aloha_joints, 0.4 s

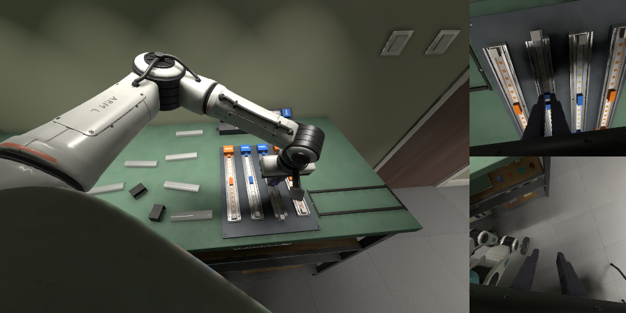R joints 114 102 -97 135 -82 105 30, 259 -400 153, 0 0 -100, 8 -100 0, 38. L joints 94 19 -108 100 73 -82 -61, 490 94 38, 27 20 -94, -57 82 0, 11. Torso joints 388. Base. Head 30 46. Camera 140 40 499, 60 35 -72, 50 -87 0
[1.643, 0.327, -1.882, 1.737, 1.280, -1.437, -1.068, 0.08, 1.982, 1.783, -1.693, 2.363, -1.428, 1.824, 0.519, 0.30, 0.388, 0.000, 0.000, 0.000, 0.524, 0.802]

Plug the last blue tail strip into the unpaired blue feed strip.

[1.642, 0.328, -1.878, 1.733, 1.287, -1.436, -1.073, 0.20, 1.982, 1.783, -1.693, 2.363, -1.429, 1.824, 0.520, 0.30, 0.389, 0.000, 0.000, 0.000, 0.523, 0.802]
